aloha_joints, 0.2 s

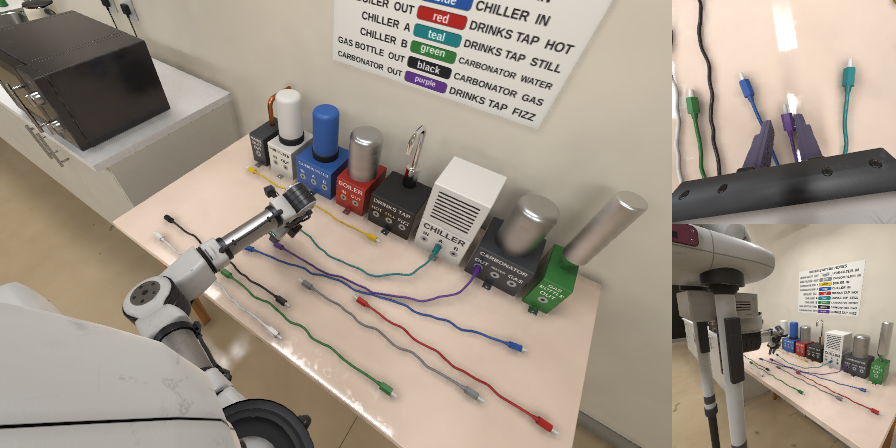R joints -84 77 88 96 -52 -99 -102, 671 397 69, -1 42 -91, 100 5 1, 28. Torso joints 679. Base. Camera 267 -66 829, 54 35 -76, 57 -82 3
[-1.461, 1.336, 1.532, 1.683, -0.912, -1.724, -1.784, 0.25, 0.679, 0.000, 0.000, 0.000]

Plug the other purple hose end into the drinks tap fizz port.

[-1.459, 1.331, 1.537, 1.680, -0.905, -1.719, -1.786, 0.25, 0.679, 0.000, 0.000, 0.000]
